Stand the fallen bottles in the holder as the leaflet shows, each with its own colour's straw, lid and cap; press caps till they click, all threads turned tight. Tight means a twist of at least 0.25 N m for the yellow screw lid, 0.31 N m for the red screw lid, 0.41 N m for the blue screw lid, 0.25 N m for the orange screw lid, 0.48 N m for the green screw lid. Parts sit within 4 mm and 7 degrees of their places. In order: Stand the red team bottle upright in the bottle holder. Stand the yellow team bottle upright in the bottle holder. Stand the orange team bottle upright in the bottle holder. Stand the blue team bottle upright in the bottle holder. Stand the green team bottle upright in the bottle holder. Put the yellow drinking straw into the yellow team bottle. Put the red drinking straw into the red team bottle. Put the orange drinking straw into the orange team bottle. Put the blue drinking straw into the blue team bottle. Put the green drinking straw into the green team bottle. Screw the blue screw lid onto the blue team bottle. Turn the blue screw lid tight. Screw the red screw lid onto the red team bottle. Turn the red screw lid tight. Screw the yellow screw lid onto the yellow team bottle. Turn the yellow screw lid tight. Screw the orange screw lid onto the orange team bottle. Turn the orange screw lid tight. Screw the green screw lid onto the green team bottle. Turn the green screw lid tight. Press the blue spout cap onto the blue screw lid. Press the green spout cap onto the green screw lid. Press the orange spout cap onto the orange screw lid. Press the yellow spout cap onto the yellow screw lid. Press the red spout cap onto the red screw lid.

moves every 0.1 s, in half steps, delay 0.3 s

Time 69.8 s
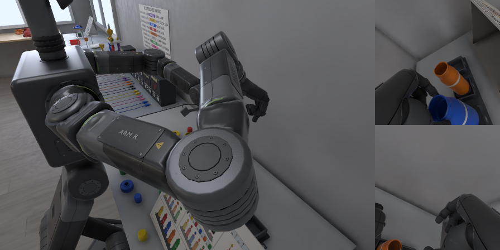C534 R542581376502600496595499530028t515517624i515576625m506544574r490541566l479539560e508549293 L529630399501600499433501574023t516480624i515428626m507455563r490457556l478458551e465571479

L497534501e502516492
L497532501
L497524501
L497522501
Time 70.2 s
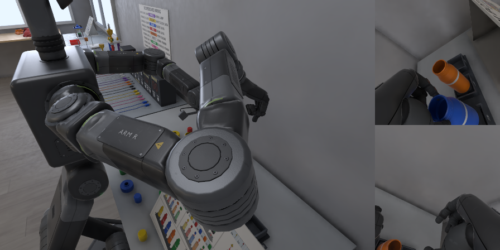C534 R542581376502600496595499530028t515517624i515576625m506544574r490541566l479539560e508549293 L529634400505600501434502575023t516480624i515428626m507455563r490457556l478458551e464572479

L497518501
L497514501
L497506501
hold
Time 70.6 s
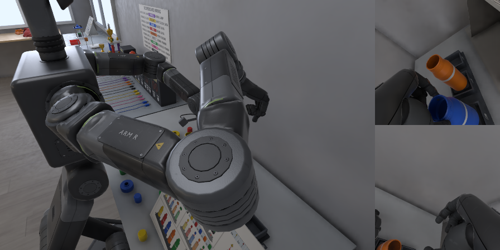C534 R542581376502600496595499530028t515517624i515576625m506544574r490541566l479539560e508549294 L530640400505600502434502575023t516480624i515428626m507455563r490457556l478458551e464575478

L497498501
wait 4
L496500500t500476494
hold
hold
